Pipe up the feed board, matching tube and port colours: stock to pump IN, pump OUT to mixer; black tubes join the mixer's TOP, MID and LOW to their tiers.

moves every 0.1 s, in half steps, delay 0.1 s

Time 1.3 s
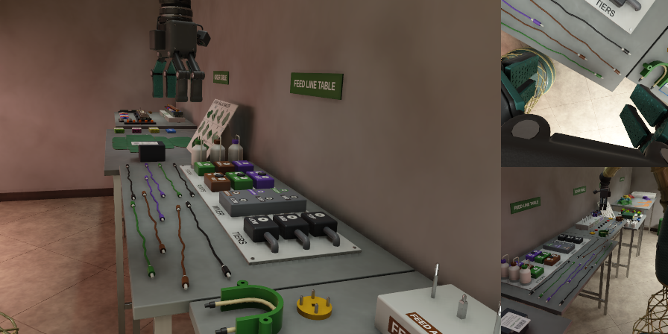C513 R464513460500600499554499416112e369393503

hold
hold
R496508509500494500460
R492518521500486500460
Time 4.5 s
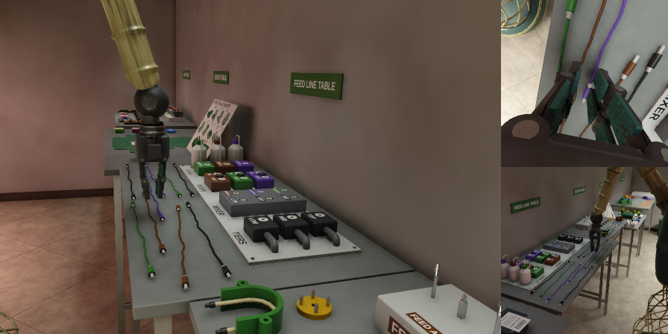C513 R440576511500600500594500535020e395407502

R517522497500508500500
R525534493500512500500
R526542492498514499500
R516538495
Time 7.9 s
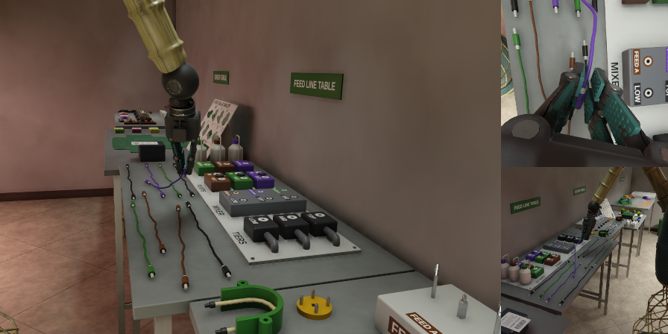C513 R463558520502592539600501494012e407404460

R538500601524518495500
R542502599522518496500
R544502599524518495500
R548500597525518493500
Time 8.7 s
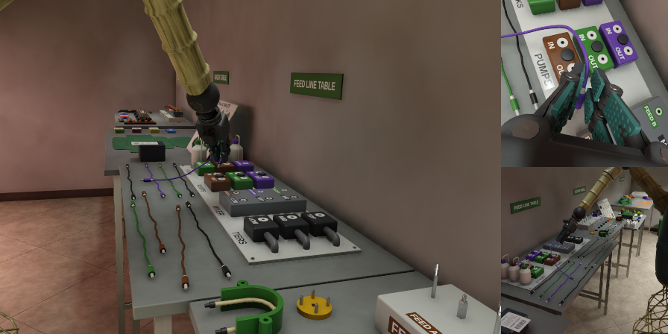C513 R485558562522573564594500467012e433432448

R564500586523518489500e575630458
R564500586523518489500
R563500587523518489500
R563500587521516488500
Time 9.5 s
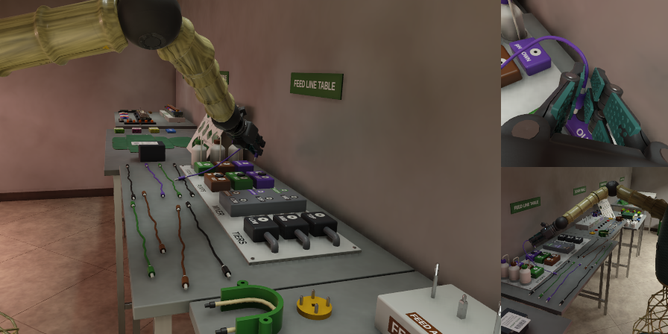C513 R511560599545548575585500448012e455481450

R512540524510502493500
R501532508
R498520503
R498510503501500498500
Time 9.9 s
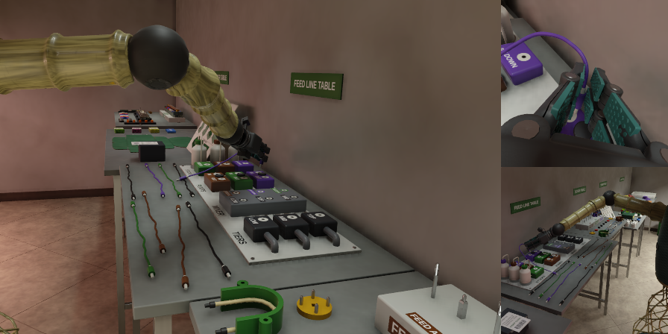C513 R513567601548544576585500447012e456494451

hold
hold
hold
hold
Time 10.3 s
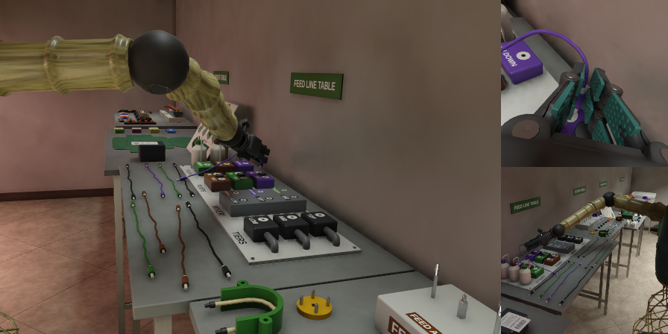C513 R513568602548543577585500447012e457495450

hold
R496498502
hold
hold
R499500502
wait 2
R498508506
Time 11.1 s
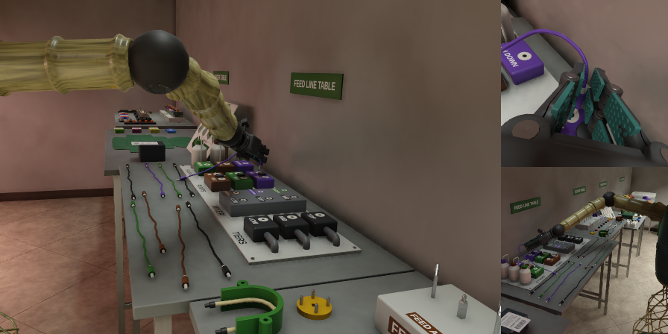C513 R513568602548543577585500447012e457495451

R497516510
R498516506
R497512498
R496510495
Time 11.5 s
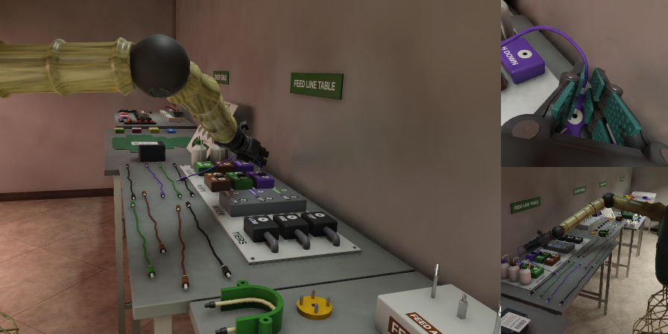C513 R513571603548543576585500447012e457498452

R496512495499500502500
R495508494498500503500
R493506490495500504500
R491506489494500505500
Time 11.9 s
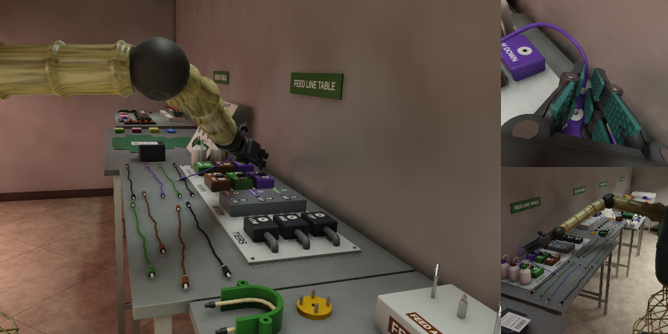C513 R512571602548543576585500447013e457497451

R491508491491500506500
R490508490491500506500
R491508489
R493510493
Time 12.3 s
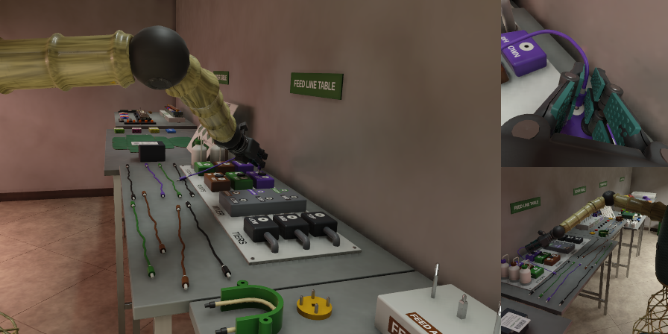C513 R511571601547547575585500447013e456492452

R498510499
hold
hold
hold
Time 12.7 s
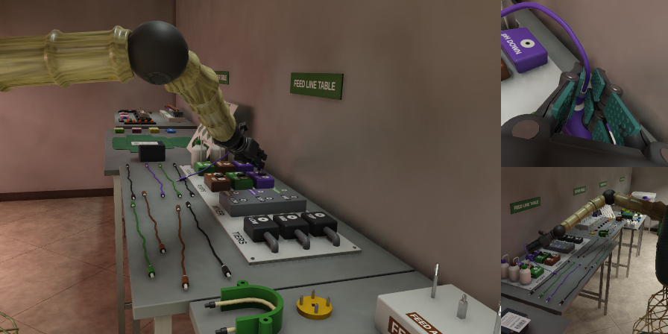C513 R511572600546548574585500447012e456491452

hold
R499510502499500502490
Re501510498
hold
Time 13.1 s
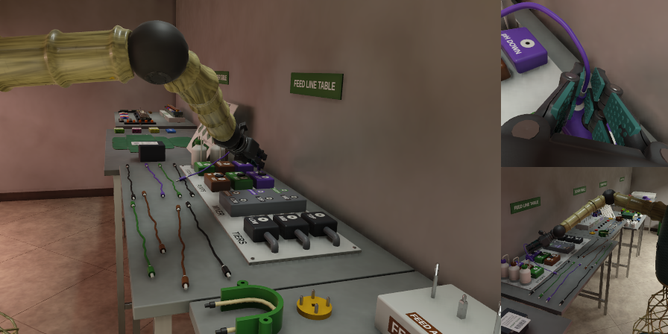C513 R511572600546548574585500447012e456492452

hold
hold
R497522500
R497534500496500502500
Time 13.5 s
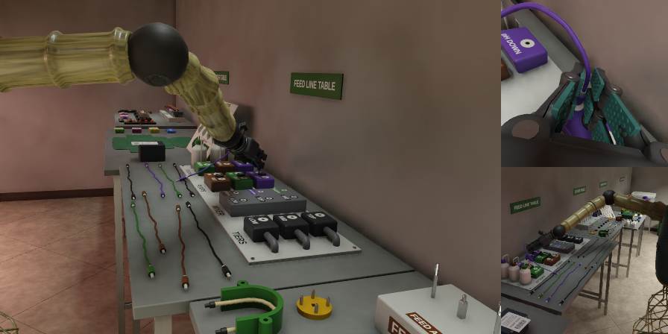C513 R511572600547548574585500447011e456493452

R498542499495500504500
R497550498
R497554498
hold
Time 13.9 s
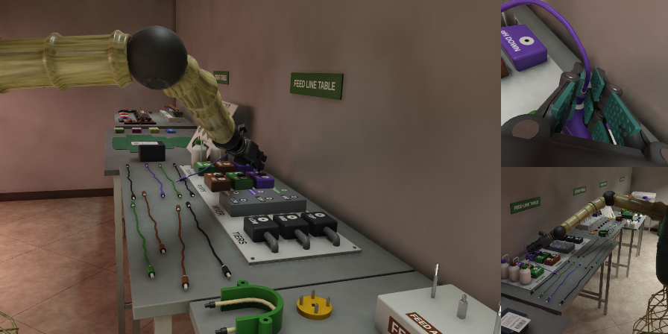C513 R511574600547548574585499447012e457495452

R497534500
R499510502496500505500
R499500502499500502500
R499494502
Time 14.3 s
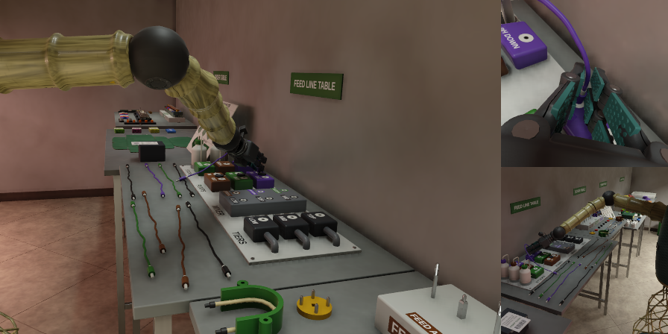C513 R511574600547549574585500447011e456493453

R499492502
hold
hold
R497498500
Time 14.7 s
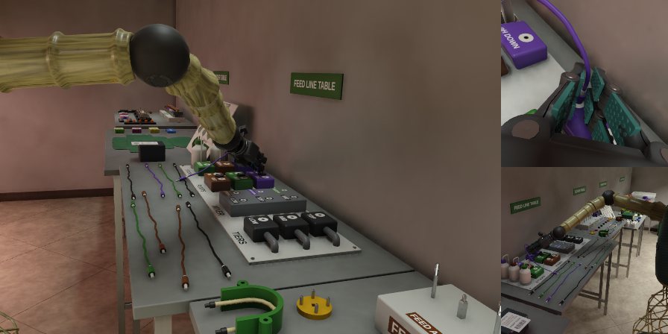C513 R511574600546549574585500447011e456492453

hold
hold
hold
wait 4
R499498502500500500510
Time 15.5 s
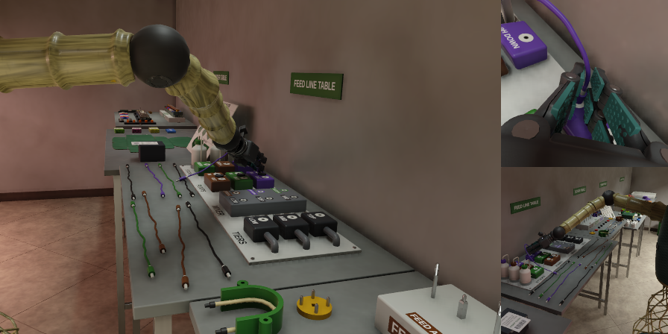C513 R511574600547549574585500447011e456492453

R499498502500500500509
hold
hold
R498498496
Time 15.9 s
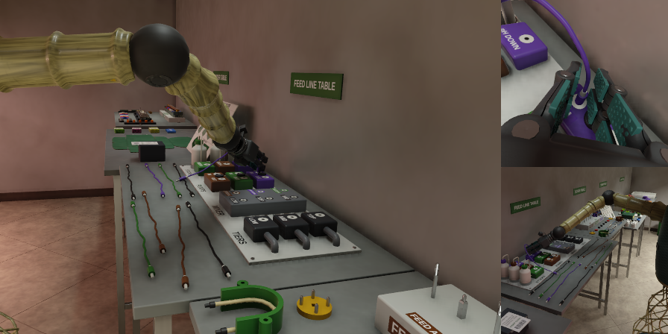C513 R511574600546549574585500447021e456492453

R491488489
R480476476
R467462457
R453456442496502502500
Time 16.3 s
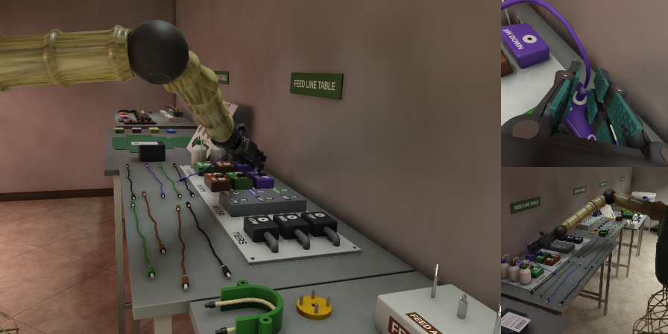C513 R508571596547549574585500447021e456488446

R437456444489506509500e481412464
R424464455481510513500e474386498
R419474469475514517500e467374528
R419480476472516522500e462374549
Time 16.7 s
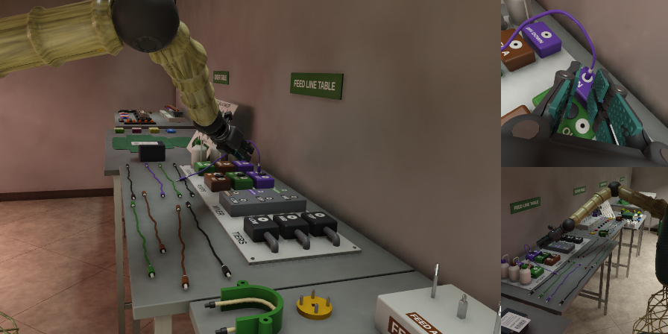C513 R494562585547558566582500442021e451467443

R422486478471518523500e457380563
R425488480471518523500e455392566
R429490488471518523500e455410569
R431494500472516524500
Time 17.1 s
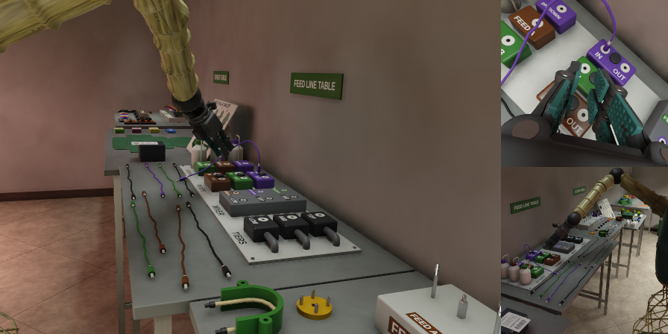C513 R477559581543577547573501432021e442445455

R438500514475516524500
R446506527475518524500
R451510544476518527500
R455514556477516528500
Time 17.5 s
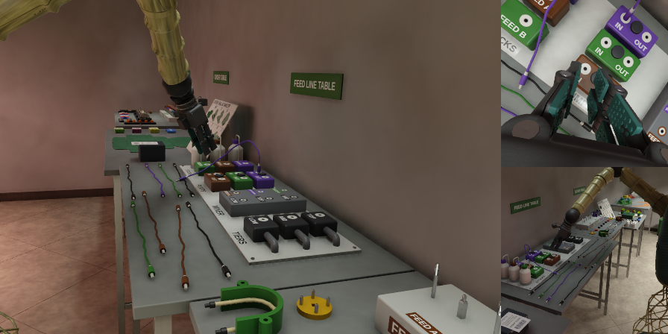C513 R465559585533590527564500423021e437440471

R459520567480516528500
R464524573480516528500
R467534573481516526500
R472544566485514524500
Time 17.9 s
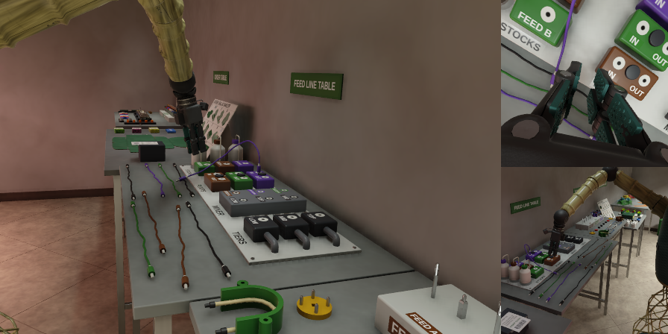C513 R456563600515598509553500416021e439450491

R480550545491508516500
R490548520497504508500
R496534505
R500518500
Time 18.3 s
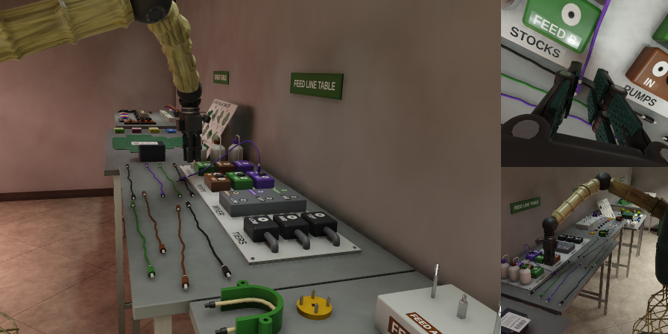C513 R452574608505600502548499412021e440461500

R500508500
hold
hold
hold
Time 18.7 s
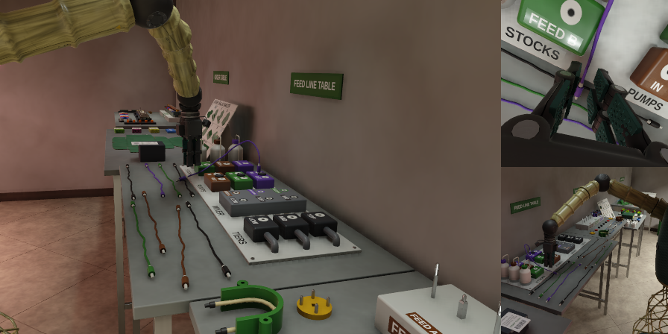C513 R452576608505600503548500412021e440461500

hold
hold
R501500498
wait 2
R498500499501500498500
R495506496505502494500
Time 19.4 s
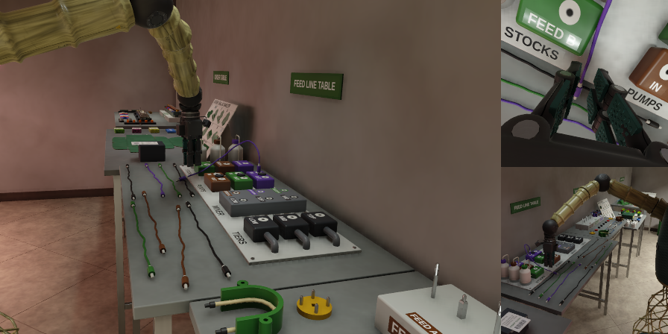C513 R453576607505600503548500412021e440461500

R490514493507506487500e485470507
R481524489510510480500e473454517
R478530489512510474500e468452524
R487530491508506481500e476474522
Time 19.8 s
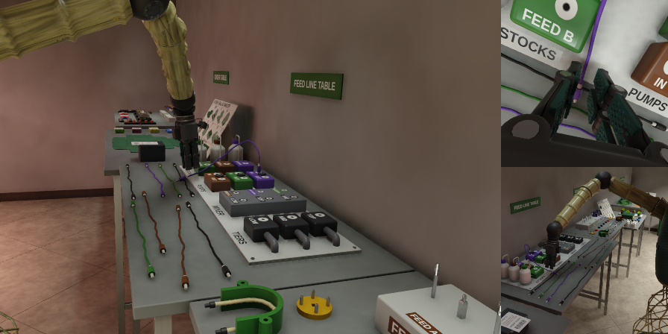C513 R450580606517598508544500410021e435453503

R500528497504504491500
R504526501
R503520502500500500500
R502512501
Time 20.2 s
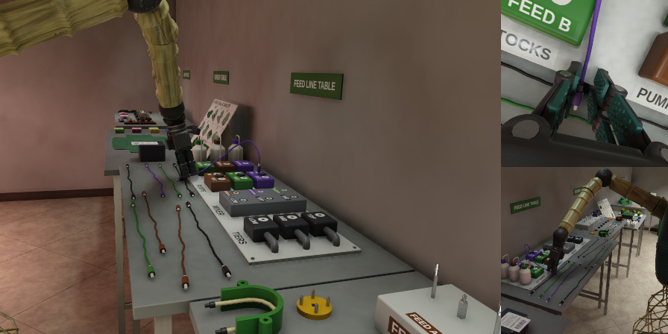C513 R449586605524597511542500409021e434453506

R502508501
hold
hold
R500502500500500500490
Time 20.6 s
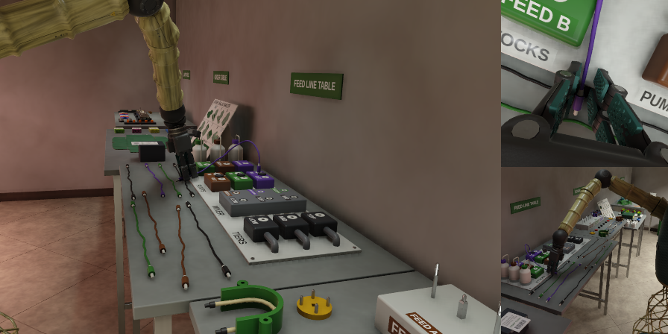C513 R450587605524597511542500409021e434454506

hold
hold
hold
hold
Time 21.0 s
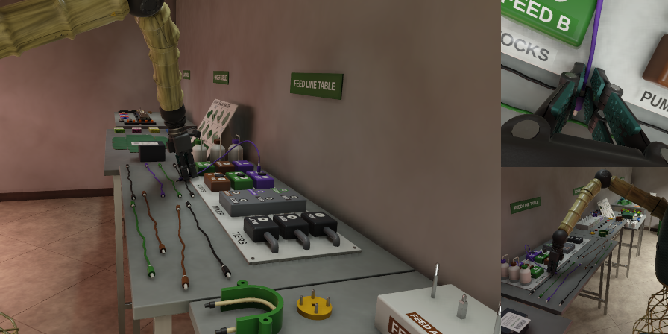C513 R450587605523597511542500409012e434454506

hold
R500488500
R502472501
R504444505502500494500
R507424507505500489500
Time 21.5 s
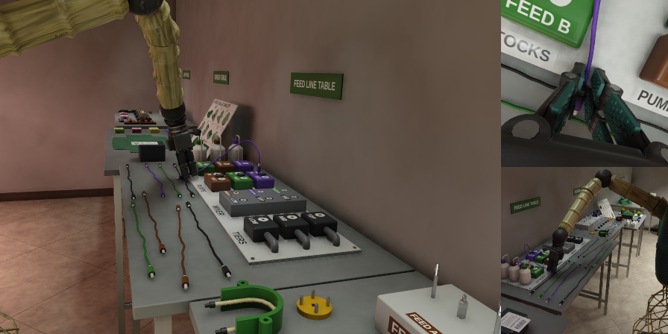C513 R450583606524596511542500409012e433451504

R515410516508500481500e466432493
R528412523512498474500e455430504
R550428536514498471500
R570454546515500469500
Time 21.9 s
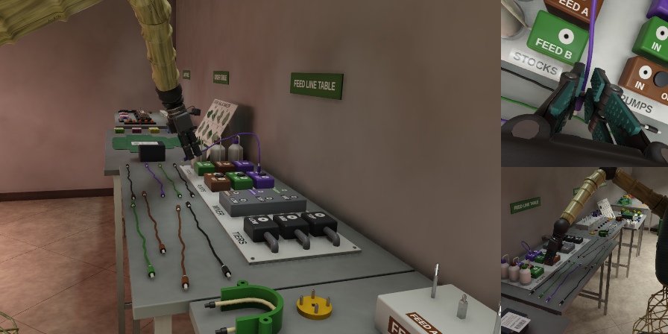C513 R455564610539590518543500410012e425437504

R586476552515500469500
R589488555513500468500
R589494555513500468500
R589498555515498469500
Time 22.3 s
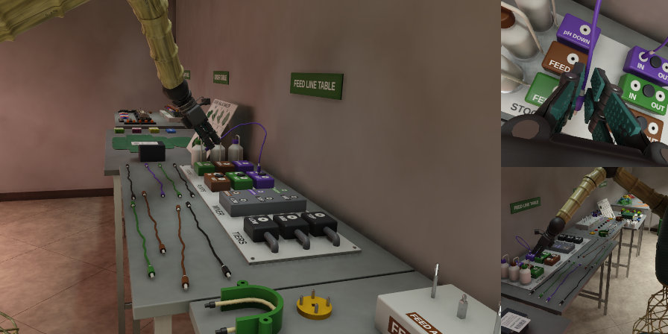C513 R474559621558577527543499410012e421440514

R592502554515498469500
R590504553514498471500
R582512550516500472500
R572522544514500473500
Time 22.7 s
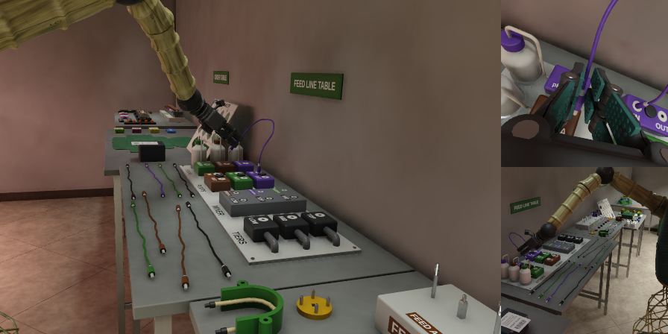C513 R493559633572559535544499410012e422451524

R547534527510500480500e520568520
R523538512507498487500e517552510
R508530503e510532507
R500518503502500497500
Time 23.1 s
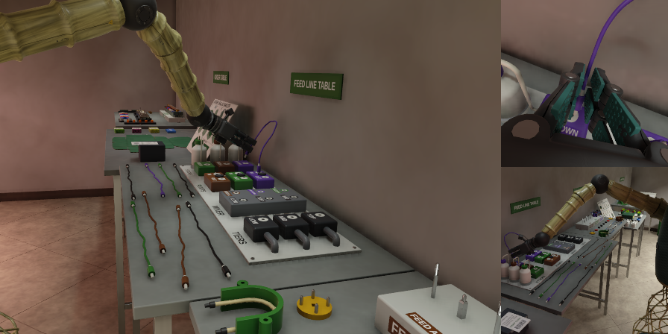C513 R502566638579548539544500410012e425462527

hold
hold
hold
hold
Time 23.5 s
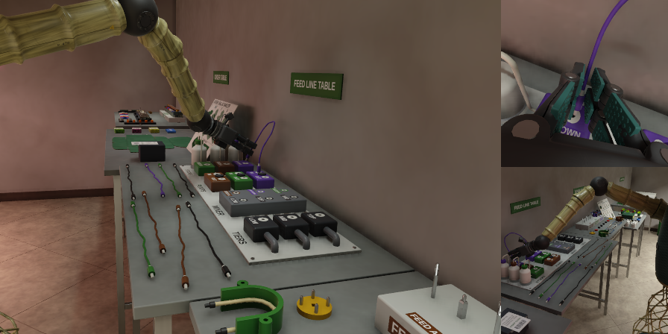C513 R502568638579547539544500410012e425464528

R503504502
R504508505
R500512503
R496512499
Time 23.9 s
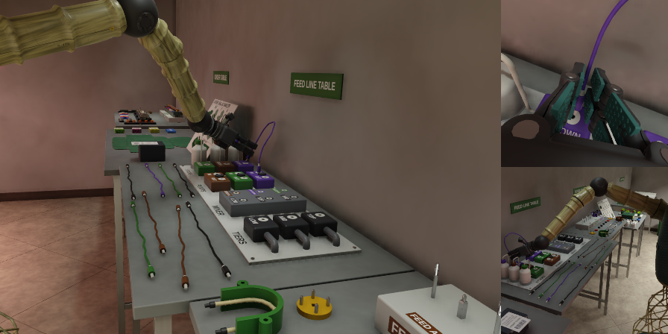C513 R503569639579547539544500410012e425465528

R494512498
R494510498
R491506496499500502500
R487506493498500503500
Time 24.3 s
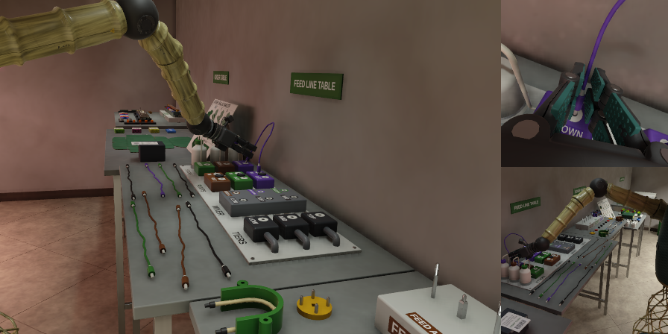C513 R502570638580546539544500410012e425465529

R487506493
R487506493498500503497
R487508493
R489508495498500503500
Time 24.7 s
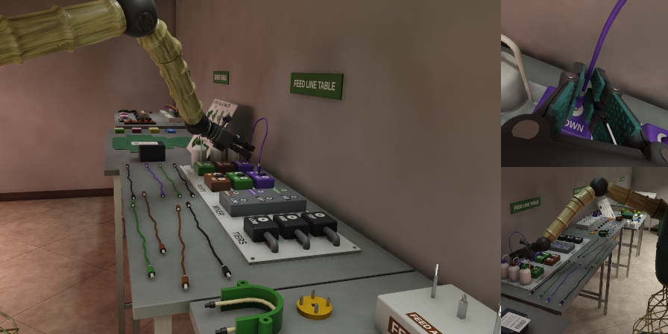C513 R500570637579548539544500410012e425464528

hold
R498508499
hold
hold
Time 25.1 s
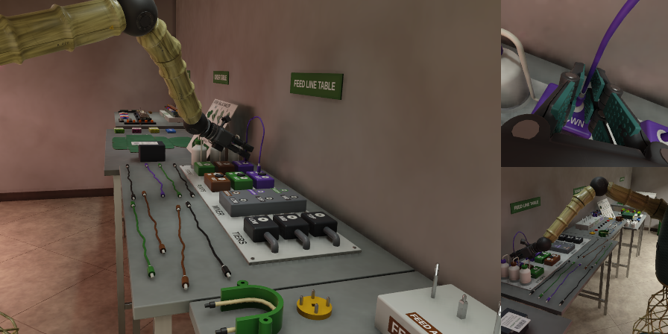C513 R499571637579548538544500410012e425464528

hold
hold
R500508497499500502494
R500508497499500502494
R498508499499500502494
